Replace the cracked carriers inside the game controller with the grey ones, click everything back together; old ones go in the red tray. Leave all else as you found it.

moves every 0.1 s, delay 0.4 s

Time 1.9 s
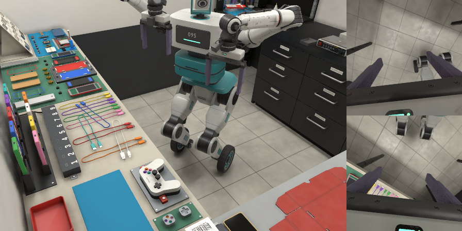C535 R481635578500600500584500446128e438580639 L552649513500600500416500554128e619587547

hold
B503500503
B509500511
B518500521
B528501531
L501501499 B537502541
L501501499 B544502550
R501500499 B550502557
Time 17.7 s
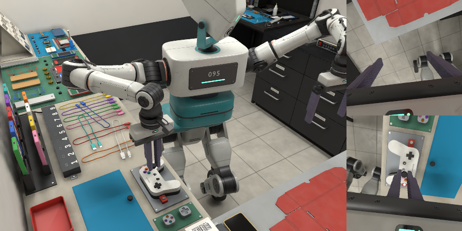C535 R484669421500600499413500451016e421607463 L636649461500600500404500471128e653586534

R470504486e494505506
R479510490
R488517494500500501500
R495525497
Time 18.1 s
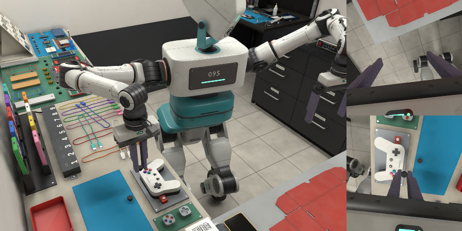C535 R471668415501600500413501451016e416612467 L636649461500600500404500471128e653587534

R499529499
R500529500
R500526501
R500519500
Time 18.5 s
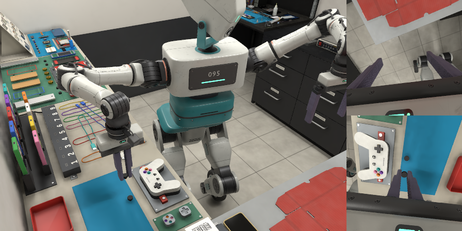C535 R463674411500600500413500451016e415615468 L636649461500600500404500471128e653587534

R500512500
hold
R500501500500500500511
hold
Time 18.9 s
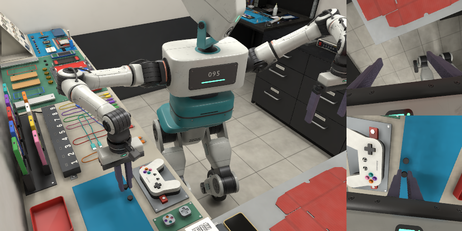C535 R462686411500600500413500451016e414618468 L636649461500600500404500471128e653587534

hold
hold
hold
hold
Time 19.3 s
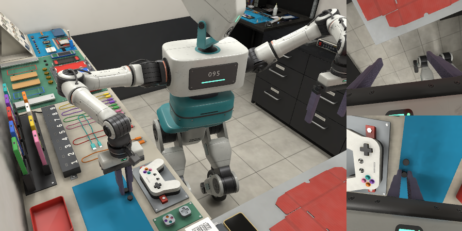C535 R462688411500600500413500451016e414618468 L636649461500600500404500471128e653587534

R500491500
R500482500
R501474500
R501471500
R503476501
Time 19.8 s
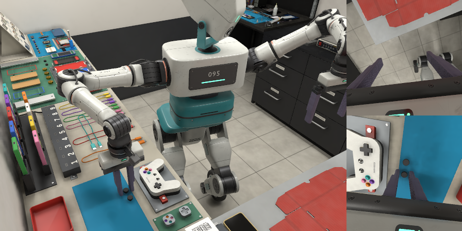C535 R462687411500600500413500451027e414618468 L636649461500600500404500471128e653587534

R507483503500500500540
R518492506500500500540
R529497509500500500540
R536500512500500500530e513487489
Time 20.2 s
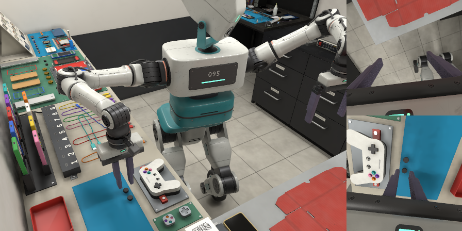C535 R463676411500600500413500451027e415615468 L636649461500600500404500471128e653587534

R538501513
R531505510
R521510507
R510517503
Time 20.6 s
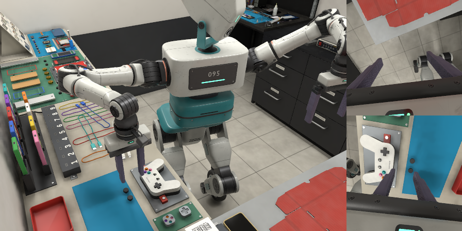C535 R472673414500600500413500451067e418611464 L636649461500600500404500471128e653587534

R503521501
R500518500
R500512500
R500506500
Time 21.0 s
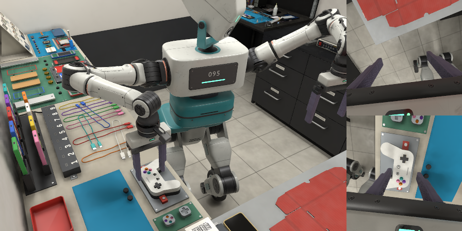C535 R484676418500600499413499451072e423610460 L636649461500600500404500471128e653586534

R500502500
hold
R500500500500500500460
R500500500500500500460
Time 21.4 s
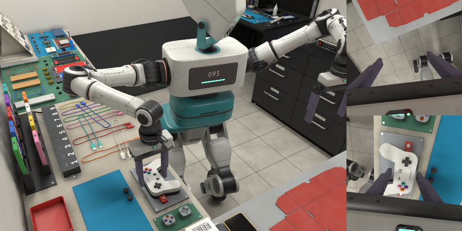C535 R485683418500600500413500451072e422612460 L636649461500600500404500471128e653587534

R500500500500500500460
R500500500500499500460
R500500501500499500490
R500500501500500500490
R500500501500500500490
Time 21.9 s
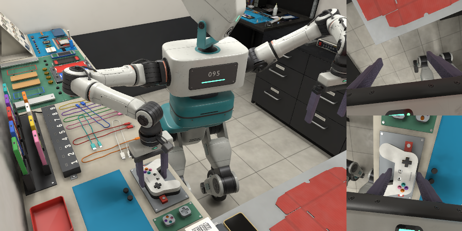C535 R484683418500600500413500451057e422612460 L636649461500600500404500471128e653587534

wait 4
R500495501
R500489501
R500484501
R501479501
R500488500
R500499499501500500500
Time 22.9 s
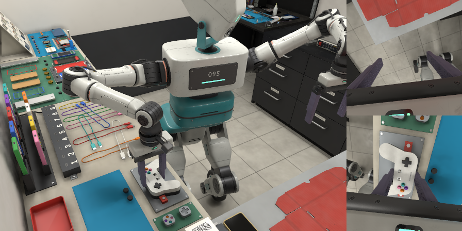C535 R484683418500600499413500451057e422612460 L636649461500600500404500471128e653587534

hold
R500500500
R500498500
R500492500
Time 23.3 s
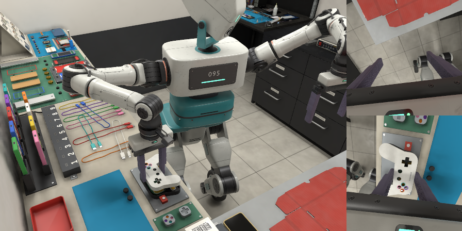C535 R485678418500600500413500451057e422610460 L636649461500600500404500471128e653586534

R499484499e501492502
R496483498
R492486496
R482492490
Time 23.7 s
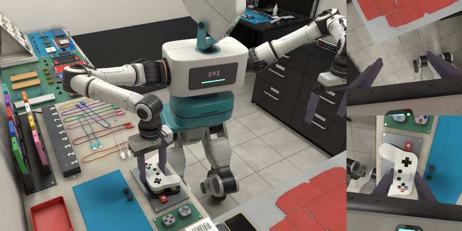C535 R485676418500600500413500451057e422610460 L636649461500600500404500471128e653587534

R473497484
R465500480
R460500477
R457500476
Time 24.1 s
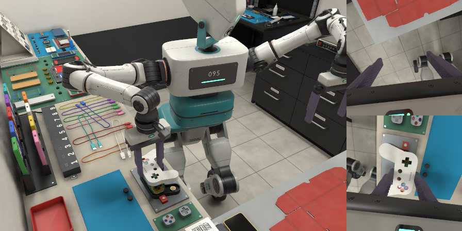C535 R480670416500600500413500451057e421609462 L636649461500600500404500471128e653586534

R457500476e495503505
R460500477e498501503
R465502480e499502501
R473508485
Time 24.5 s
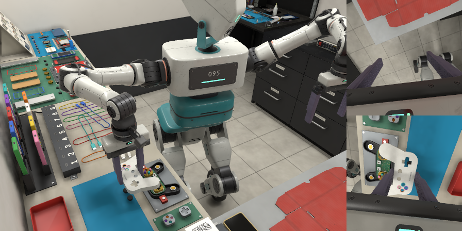C535 R463670406501600501413501451057e418613465 L636649461500600500404500471128e653586534

R482514489
R491522494
R497527498
R500528500
